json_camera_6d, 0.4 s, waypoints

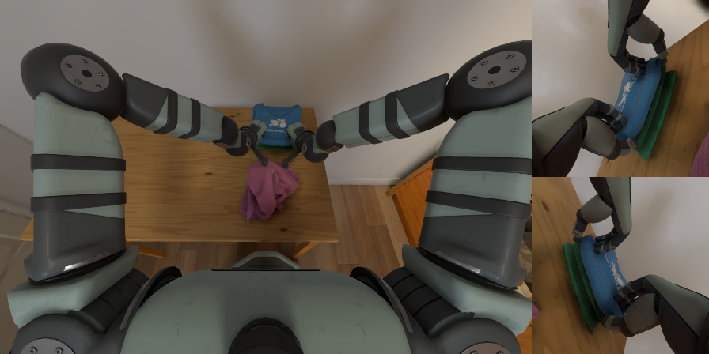R 97 -135 649, 6 14 99, -32 -93 15, 25, tips 13 21 104, 18 58 105, 3 58 105, -11 58 102. L -24 -144 654, -2 13 99, -46 88 -13, 25, tips 13 -20 105, 18 -58 105, 3 -58 105, -10 -58 102. Base. Head 0 60. Camera 564, 0 -50 -87
{"right": {"position": [0.097, -0.135, 0.649], "rotation": [-0.945, 0.327, 0.010, -0.322, -0.935, 0.149], "gripper": 0.025, "thumb": [0.013, 0.021, 0.104], "index": [0.018, 0.058, 0.105], "middle": [0.003, 0.058, 0.105], "ring": [-0.011, 0.058, 0.102]}, "left": {"position": [-0.024, -0.144, 0.654], "rotation": [0.886, 0.462, -0.042, -0.463, 0.877, -0.130], "gripper": 0.025, "thumb": [0.013, -0.020, 0.105], "index": [0.018, -0.058, 0.105], "middle": [0.003, -0.058, 0.105], "ring": [-0.010, -0.058, 0.102]}, "base": [0.000, 0.000, 0.000], "head": [0.001, 1.049]}

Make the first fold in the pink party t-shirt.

{"right": {"position": [0.106, -0.111, 0.620], "rotation": [-0.944, 0.331, 0.007, -0.326, -0.933, 0.153], "gripper": 0.025, "thumb": [0.013, 0.020, 0.104], "index": [0.018, 0.058, 0.105], "middle": [0.003, 0.058, 0.105], "ring": [-0.011, 0.058, 0.102]}, "left": {"position": [-0.030, -0.120, 0.624], "rotation": [0.884, 0.465, -0.047, -0.467, 0.874, -0.133], "gripper": 0.025, "thumb": [0.012, -0.020, 0.105], "index": [0.018, -0.058, 0.105], "middle": [0.003, -0.058, 0.105], "ring": [-0.010, -0.058, 0.102]}, "base": [0.000, 0.000, 0.000], "head": [0.001, 1.049]}
